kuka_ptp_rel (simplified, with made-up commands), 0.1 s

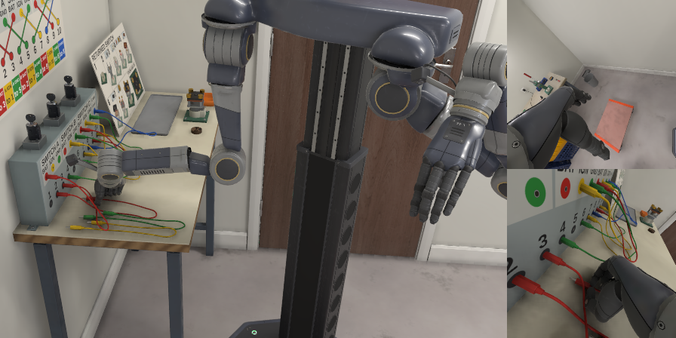R joints -22 9 77 81 -49 -71 106, 241 -546 -5, 17 -25 -95, -81 -58 0, 0, tips 18 36 105, 19 53 107, 7 44 67, -9 40 59, -21 40 54. L joints -75 -67 145 130 94 -111 14, 265 368 405, 0 0 -100, -100 0 0, 96, tips 15 12 123, 21 -106 124, 4 -106 125, -13 -107 122, -28 -104 102. Torso joints 701. Base. Camera 1074 550 885, -72 -48 -50, -58 81 5

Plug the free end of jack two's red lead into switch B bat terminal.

R: PTP_REL {A1 -3.19, A2 -2.25, A3 0.72, A4 0.97, A5 2.02, A6 -1.55, A7 1.44}
R: GRIP(0.3)
R: SET_middle({middle_x 0.0, middle_y 0.1, middle_z -1.9})
R: SET_ring({ring_x -0.9, ring_y 1.0, ring_z -0.7})
R: SET_little({little_x -0.3, little_y 0.8, little_z -1.1})
L: PTP_REL {A1 0.08, A2 0.04, A3 0.06, A4 0.01, A5 0.06, A6 -0.03, A7 -0.06}
